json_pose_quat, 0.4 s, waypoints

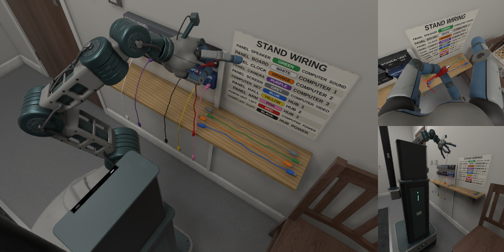R -114 -440 1220, -36 -71 -60, -43 70 -57, 6, tips 0 -15 153, 97 0 156, 0 10 152, -97 0 156. Base. Camera -399 66 1693, 35 -50 -80, -82 -58 0
{"arm": {"position": [-0.114, -0.440, 1.220], "rotation": [0.262, 0.138, -0.883, 0.364], "gripper": 0.006, "thumb": [0.000, -0.015, 0.153], "index": [0.097, 0.000, 0.156], "middle": [0.000, 0.010, 0.152], "ring": [-0.097, 0.000, 0.156]}, "base": [0.000, 0.000, 0.000]}

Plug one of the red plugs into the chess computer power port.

{"arm": {"position": [-0.103, -0.485, 1.246], "rotation": [0.284, 0.121, -0.873, 0.378], "gripper": 0.000, "thumb": [0.000, 0.001, 0.144], "middle": [0.000, -0.013, 0.137], "ring": [-0.098, 0.000, 0.156]}}
